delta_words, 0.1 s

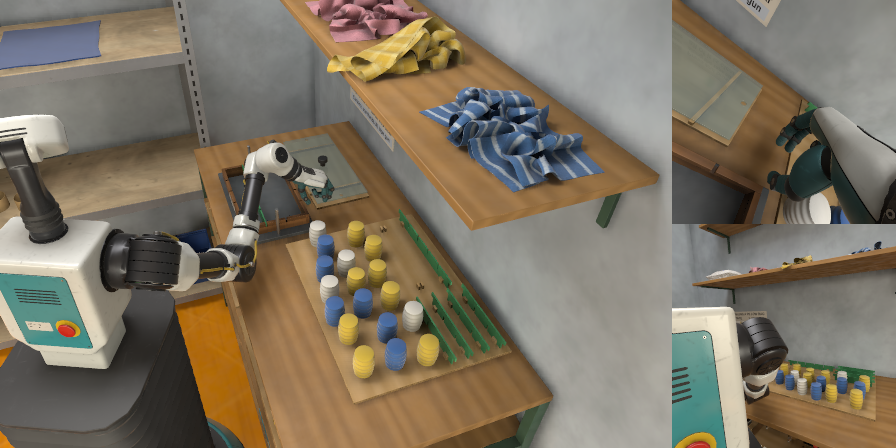R -59 1017 1301, 9 100 4, 94 -10 32, 34, tips 15 22 124, 24 72 125, 6 71 125, -10 40 66, -22 39 60. Base. Camera 1116, 0 65 76, 100 0 0

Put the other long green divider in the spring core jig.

R right 54 up 2 near 25 tipaway 0 close 1t500500500i500500500m500500500r500500500l500500499 B500500500
